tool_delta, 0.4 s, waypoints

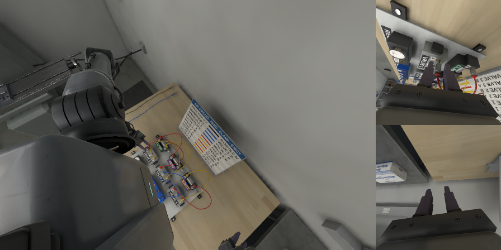R 233 748 -260, 63 73 26, -53 16 83, 31. L -273 885 189, 44 83 -34, 63 -1 78, 26. Base. Head 68 69. Camera 964, 0 93 36, 100 0 0

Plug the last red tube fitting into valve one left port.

R500500500 L495500493501512499500 B500500500 E500500
